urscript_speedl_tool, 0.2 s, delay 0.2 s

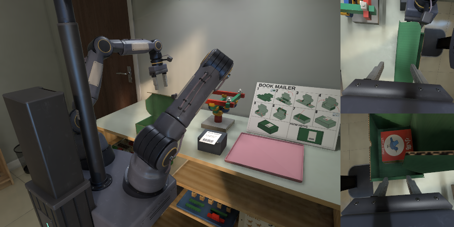R 17 493 1038, -34 91 25, 58 0 81, 50. L -64 303 1185, 12 99 -9, -58 0 -81, 73. Base. Camera 579, -2 37 93, 100 4 0

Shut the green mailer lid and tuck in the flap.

speedl(in_tool([-0.002, 0.001, 0.001, 0.00, 0.00, 0.00]), a=5) # right
rq_move(139) # right
speedl(in_tool([0.058, -0.003, 0.087, 0.01, -0.20, 0.00]), a=5) # left
rq_move(85) # left
set_base([0.000, 0.000, 0.00])
